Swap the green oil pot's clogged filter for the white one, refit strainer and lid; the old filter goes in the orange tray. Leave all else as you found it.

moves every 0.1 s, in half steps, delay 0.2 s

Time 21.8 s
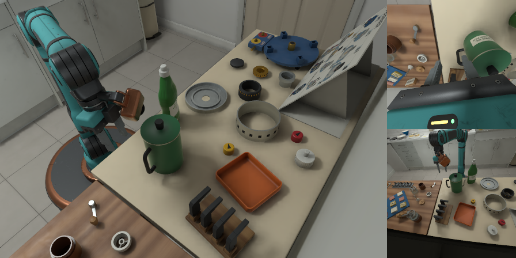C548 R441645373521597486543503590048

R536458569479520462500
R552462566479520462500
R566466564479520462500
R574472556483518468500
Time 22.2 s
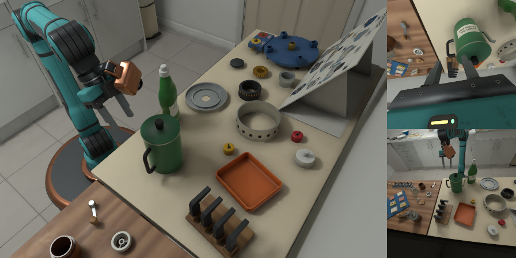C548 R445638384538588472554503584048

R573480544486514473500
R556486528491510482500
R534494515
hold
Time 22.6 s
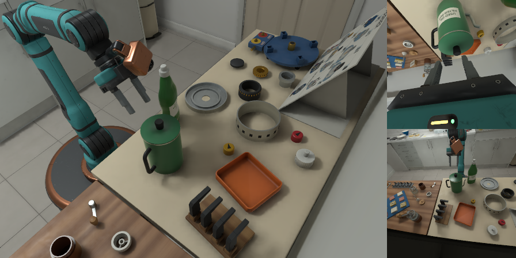C548 R458634393549577459563501577048

hold
hold
hold
hold
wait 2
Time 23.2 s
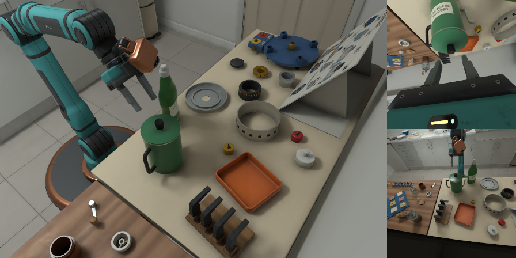C548 R460634394550576458564500577048

R496496499
R494496500
hold
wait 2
R501500498
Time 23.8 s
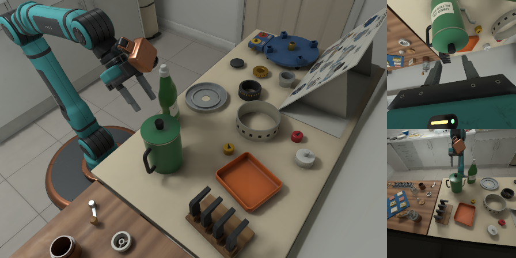C548 R459633394550576458564500577048

R522514483
R543532467
R552556458
R549570461499500498500
R533564472
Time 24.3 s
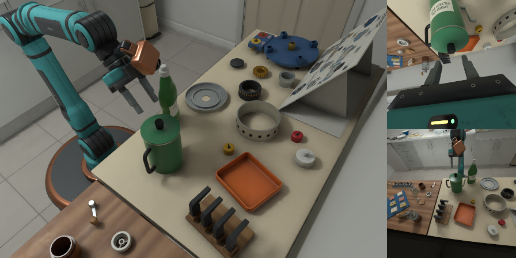C548 R462635392550576458564500577048

R516548485
R505526495
R500512500
hold
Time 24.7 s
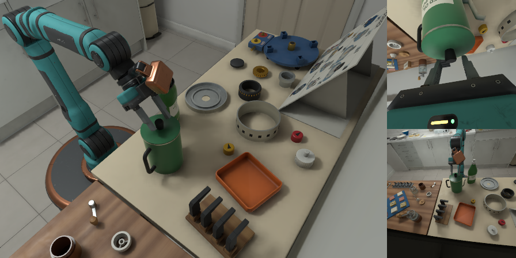C548 R469646386551575458564500577048

hold
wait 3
R498498501500500500473
hold
hold
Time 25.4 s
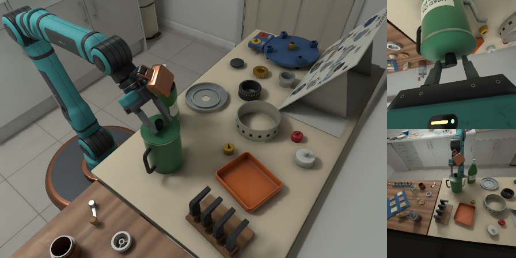C548 R470648386551575458564500577048

hold
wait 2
R498482501
R498468501
R498450501
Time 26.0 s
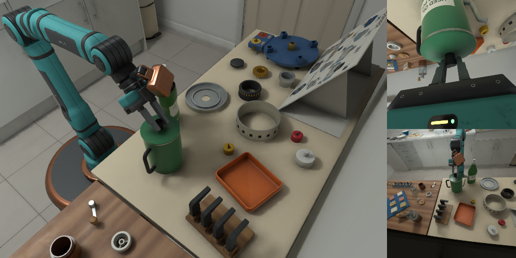C548 R470648386551575458564500577025

R498446501
R499456502
hold
hold
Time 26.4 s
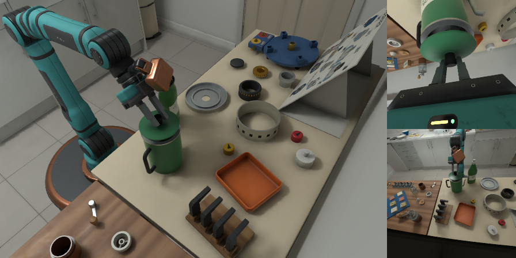C548 R470641386551575458564500577025

R498496501
hold
hold
B500496500
B499486500
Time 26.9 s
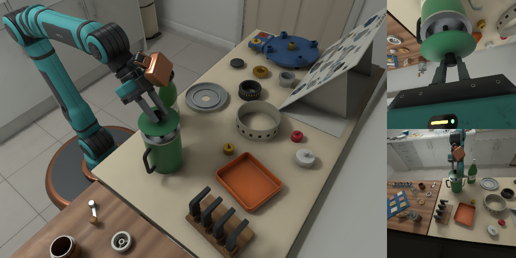C548 R470639386551575458564500577025

B497471500
B496457500
R495498495 B495446500
B495441500
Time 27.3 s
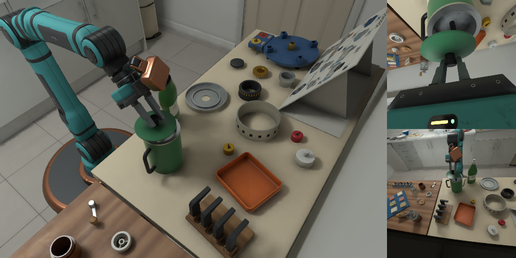C548 R466639376551575458564500577025

B495441500
B496445501
B496454501
B497467500
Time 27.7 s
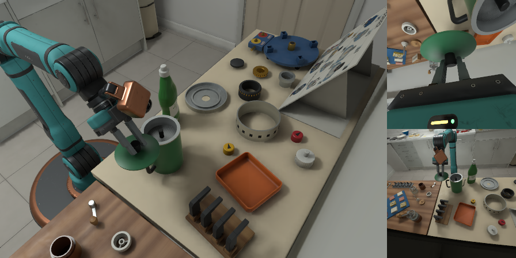C548 R457639356551575458564500577025

B499483499
hold
hold
hold
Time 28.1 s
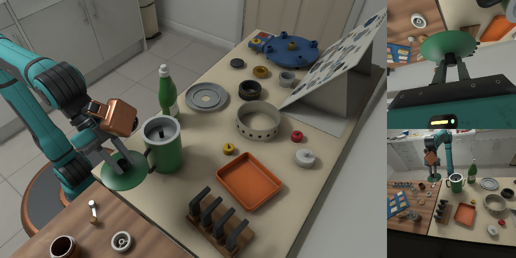C548 R452639345551575458564500577025

hold
hold
hold
R498500499
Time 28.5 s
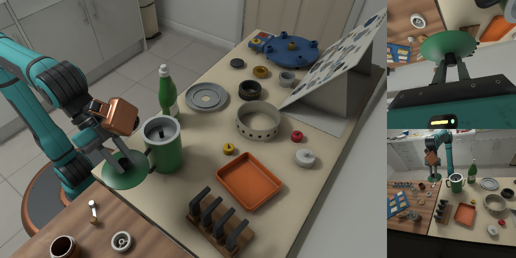C548 R453639345551575458564500577025

R497518488500498500500
R497542476500496500500
R501576466500494500500
R509602464500492500500
R520620472500490500500
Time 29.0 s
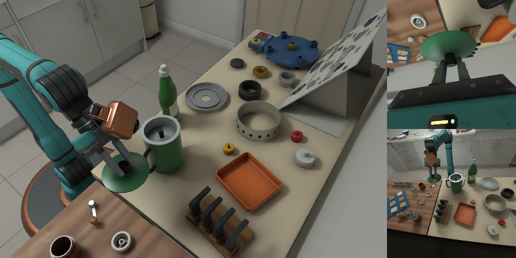C548 R453642344551575458563500578025

R529628482500488500500
R533632492500490500500
R533630501500492500500
R526614507500494500500
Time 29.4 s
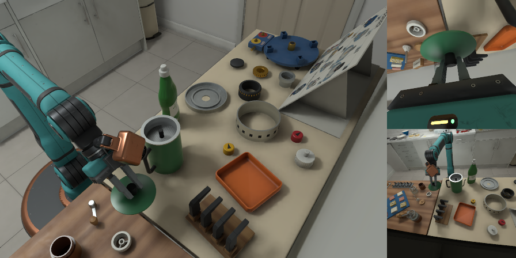C548 R456660339553575461559500581025

R516592507
R505564507
R501540504
R498518502
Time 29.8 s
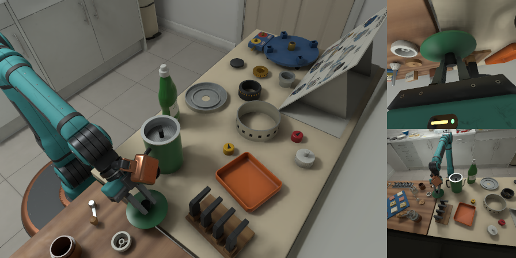C548 R461680339555575463556500583025

hold
hold
R498500502500500500523
R498498502
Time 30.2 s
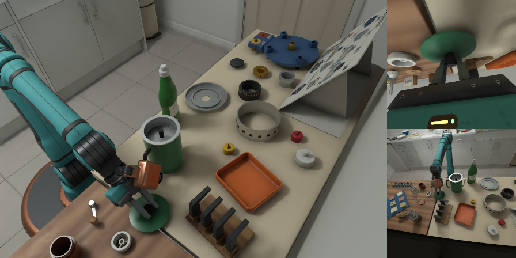C548 R461685339555575463555500583025

hold
R498496500
hold
hold
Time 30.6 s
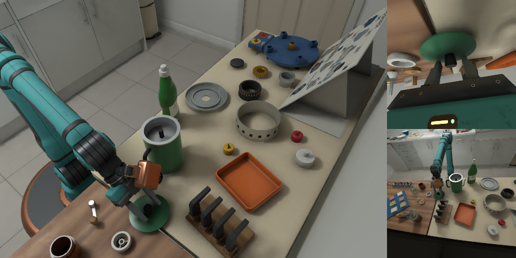C548 R461685339555575464555500583048

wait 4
R500496502
hold
hold
R498498502
hold
hold
R489468508500498498480
R480434516500494500500
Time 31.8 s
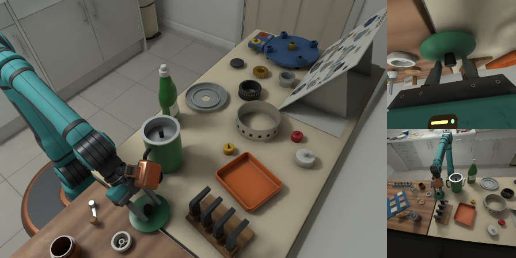C548 R461685339555575464555500583048

R470398525500486500500
R465380532500478500500
R463372538500474500500
R465370544500474500500
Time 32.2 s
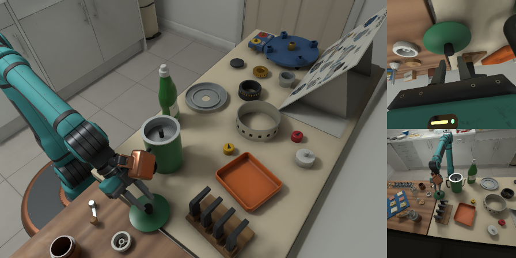C548 R458675342556575466552500586028

R468372554500478500500
R472376565500484500500
R482390582500488500500
R494408598
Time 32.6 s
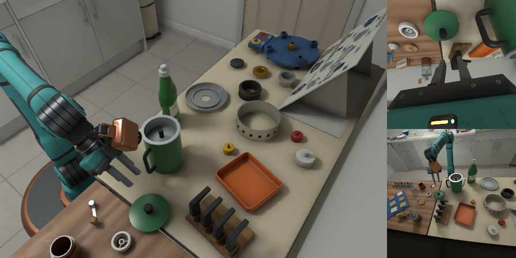C548 R452654349561575474539500592028

R514442615
R530474626500496500500
R542500630
R548516625
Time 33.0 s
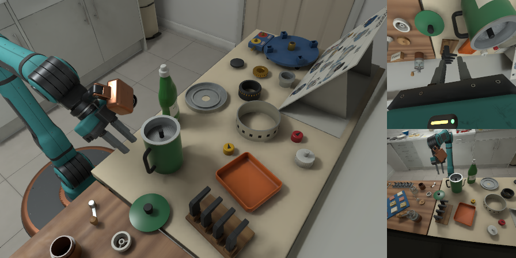C548 R453640368561575476535501593028

R544518609
R537514588
R523508557
hold
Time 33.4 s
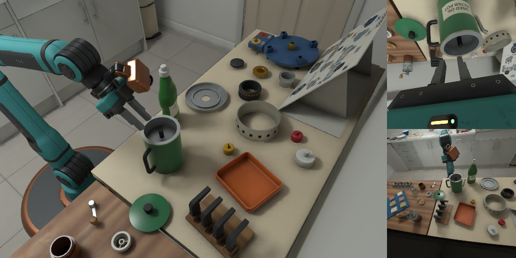C548 R461642387561575477535501594028

hold
hold
hold
hold
hold
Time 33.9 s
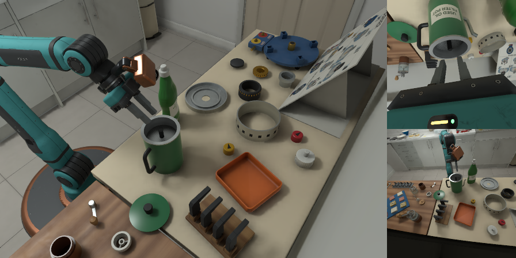C548 R462643390562575477534500594028

R514522495
R529546488500502498500
R537568484
R533572486
R521562491
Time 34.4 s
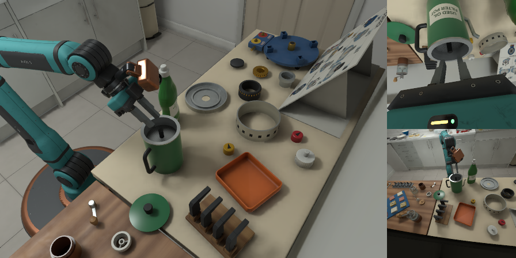C548 R465647389562575477535500594028

R512544497
R504524498
hold
hold
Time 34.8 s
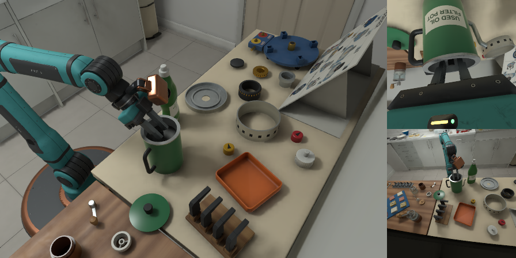C548 R469657387562575477535500594028

hold
hold
R498498502500500500482
hold
hold
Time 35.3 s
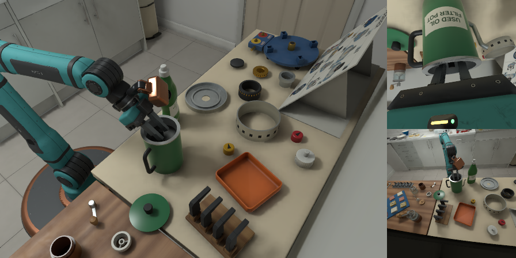C548 R469658387562575477535500594028

hold
hold
R498498500500500500497
R498498500500500500497
R498498500500500500505
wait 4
R498474502
R498448502
R498416500
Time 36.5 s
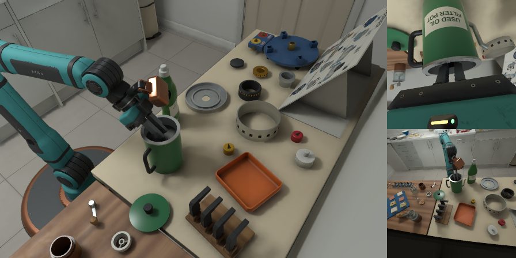C548 R469658387562575477535500594013

R496400500
R478412501500502500500
R456436501500504500500
R420464500500508500500
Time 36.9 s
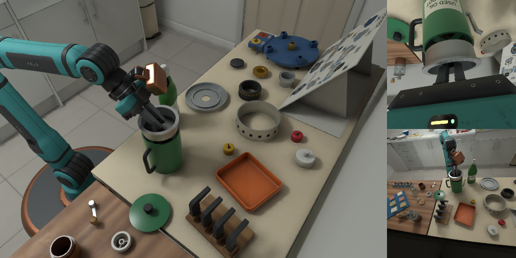C548 R469645387562575477535500594013

R392480495500512500500
R374492487500514500500
R370502483500514500500
R386532480500514500500
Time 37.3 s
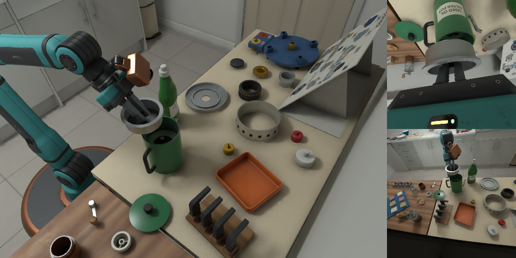C548 R453639387561575474540500592013

R408568479500514500500
R435600482500512502500
R457620486500510502500
R473628490
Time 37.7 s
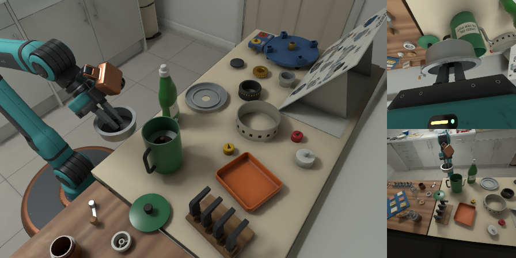C548 R437648383559575469547499588013

R483632493500506500500
R490632497
R492628499
R494610501
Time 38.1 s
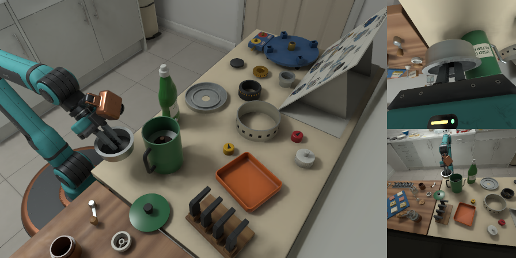C548 R434670382557575467550499586013

R496588500
R498560500
R500538500
R500520500
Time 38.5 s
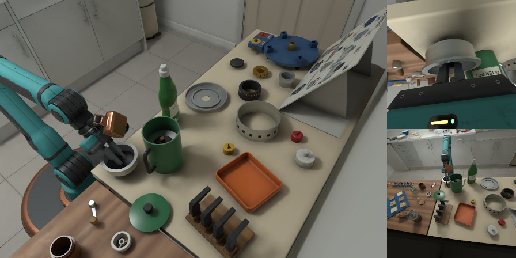C548 R433686382557575467550499586013

hold
hold
hold
R500500500500502500515
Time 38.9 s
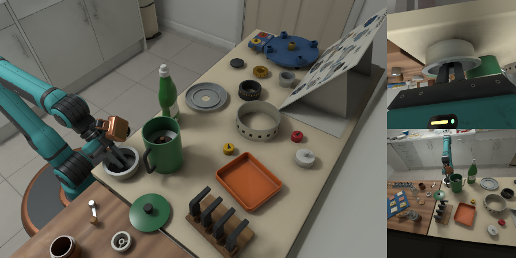C548 R433688382557575467551500586013

hold
hold
hold
hold
hold
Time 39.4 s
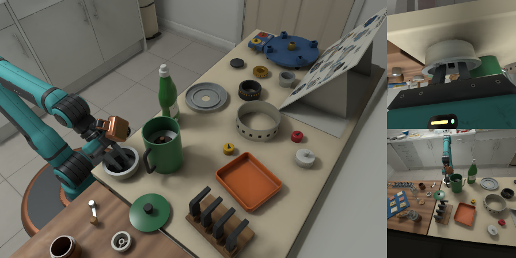C548 R433689382557575466551500586028

hold
hold
hold
R500498498
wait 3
R493470505500498500500
R485438512502496502500
R484402518503492508500
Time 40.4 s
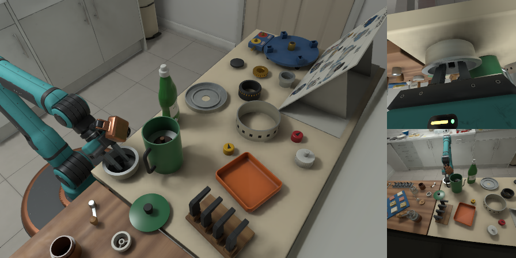C548 R433688382557575466551500586028

R490382521505488511500
R508372521508484515500
R526372522510482515500
R548378520507482515500
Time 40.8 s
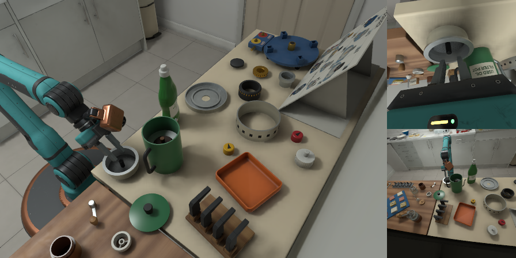C548 R431676384556577469548500588028

R565384517507484514500
R583398513505488512500
R599412512504490508500
R614440508502494506500
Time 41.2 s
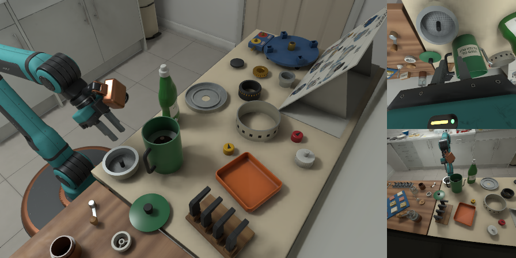C548 R439653388551584479538500592028

R620466504502496504500
R610494499502498502500
R586512498
R552516498
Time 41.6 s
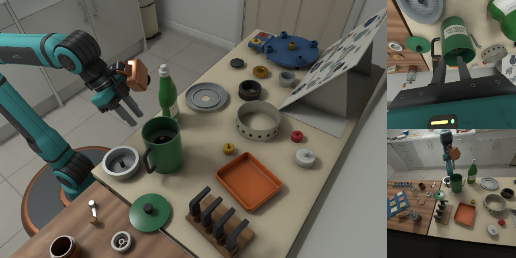C548 R454644389548586482535500594028

hold
hold
hold
hold
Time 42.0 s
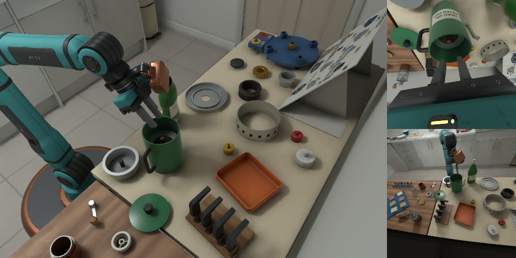C548 R466646389548586482535500594028

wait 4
R496496500
hold
hold
R498530500
R500564500
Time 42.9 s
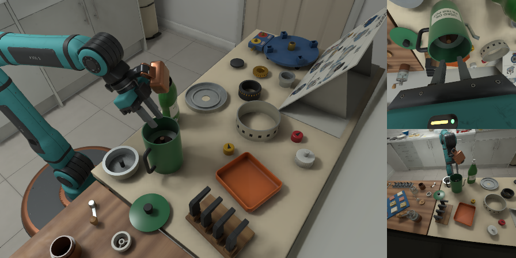C548 R466646388548586482535500594028

R506594498
R510598496
R512582496
R508556498
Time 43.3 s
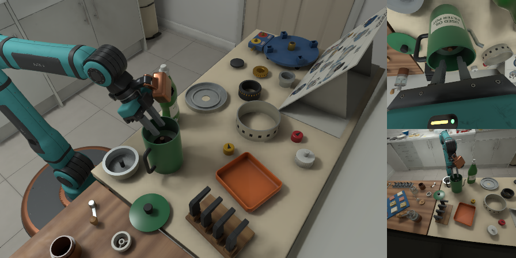C548 R467658388548586482535500594028

R504530500
hold
hold
hold
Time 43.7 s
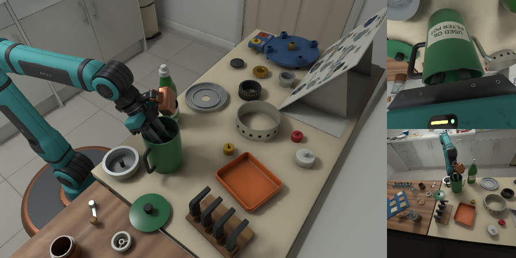C548 R468666388548586482535500594028

R498498500
hold
hold
R498498500500500498482
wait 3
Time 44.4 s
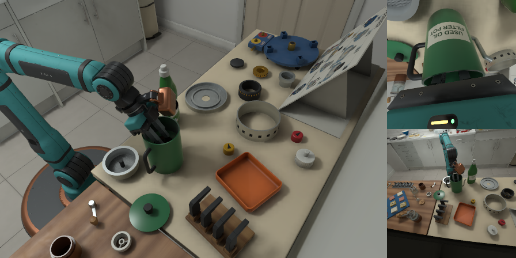C548 R468666388549586482535500594013

hold
R498498500500500500496
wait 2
R498490500
R498480500
R498470502
R498462502
R498456502
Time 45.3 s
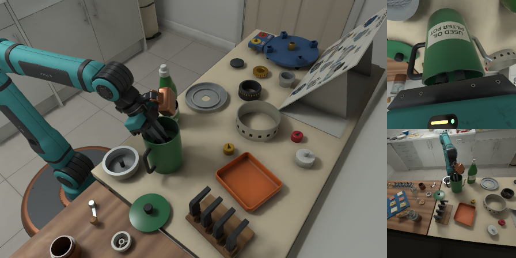C548 R468665387548586483535500594013

R498454500
R496460500
hold
hold
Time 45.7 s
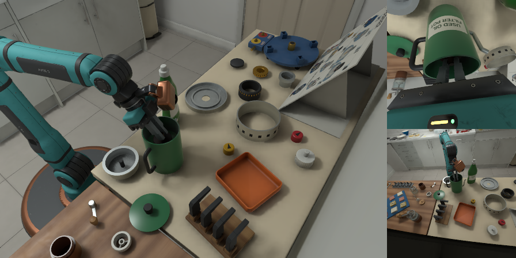C548 R468658388548586482535500594013

hold
R500502502
hold
hold
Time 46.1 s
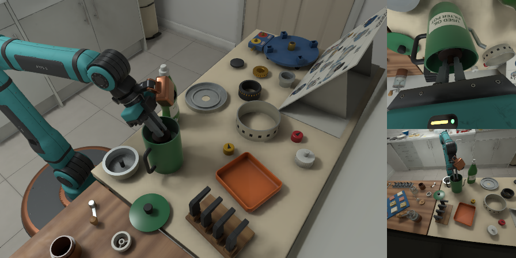C548 R468657388549586482535500594013

R498498500
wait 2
R498466500
R500434500
R504398498
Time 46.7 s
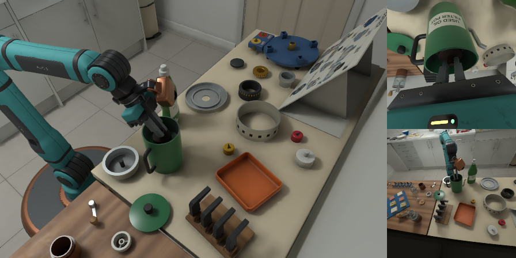C548 R468656388548586482535500594013

R514382496
R532380489
R556394483
R581436472
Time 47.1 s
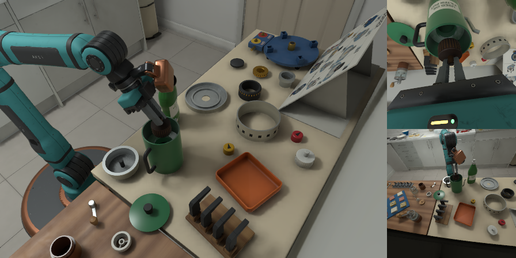C548 R471639387548586482535500594013

R603480466
R611522461
R611548461
R607562461
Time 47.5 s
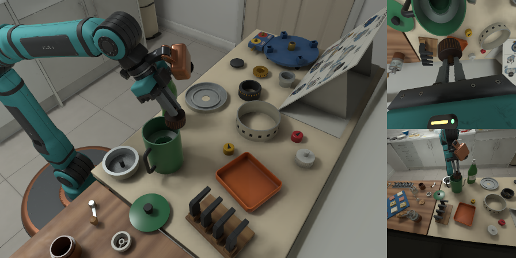C548 R483631382548586483535500594013

R603570461
R601576462
R599578462
R599580462
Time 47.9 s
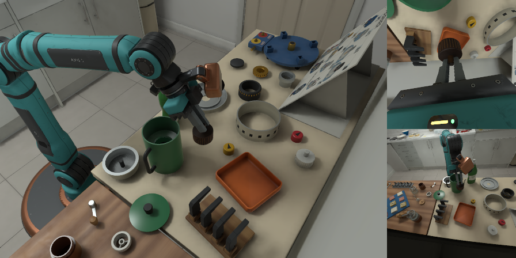C548 R504644375548586483535500594013

R597580464
R595582464
R591580464
R573576470
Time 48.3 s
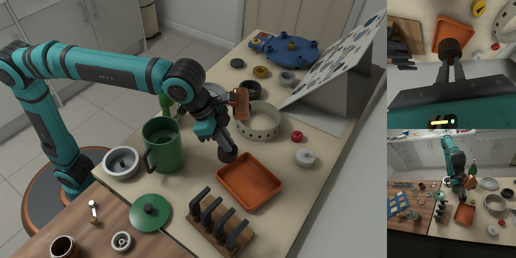C548 R521657369548586483535500594013

R553566477
R528542487
R512520494
hold
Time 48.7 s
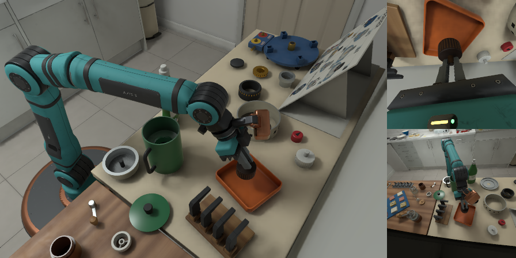C548 R531669364548586482535500594013

hold
hold
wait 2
R498518502
R498538502
